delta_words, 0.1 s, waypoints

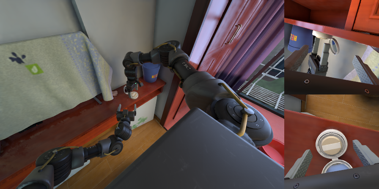R -71 568 550, 0 100 0, -44 0 -90, 92. L -106 571 415, 0 18 98, -100 0 0, 100. Camera 611, 0 73 68, 100 0 0

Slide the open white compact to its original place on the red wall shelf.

R down 8 tipaway 0 L away 1 tipaway 0
